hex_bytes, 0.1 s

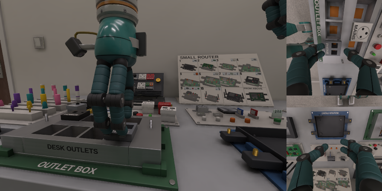R 264 -82 202, 0 100 0, -99 0 11, 30, tips 0 -24 146, 12 23 147, -12 23 147. L -37 69 194, 0 100 3, 15 -3 99, 49, tips 0 34 145, 12 -32 146, -12 -33 147. Base. Camera 133, 0 16 99, 100 0 0

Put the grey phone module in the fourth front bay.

800800800800800800C188008008008008008008008008008028627F78008008009C3800800800800800800800800800800800800
